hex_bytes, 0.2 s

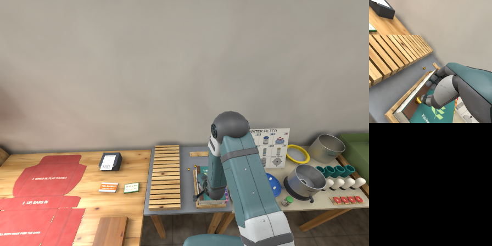R 92 888 401, 0 100 0, -20 0 98, 24, tips 15 27 124, 21 66 125, 4 66 125. Base. Camera 1028, 0 70 72, 100 0 0

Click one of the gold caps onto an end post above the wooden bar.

7F67FF84B800800800BF4800800800800800800800800800800800800
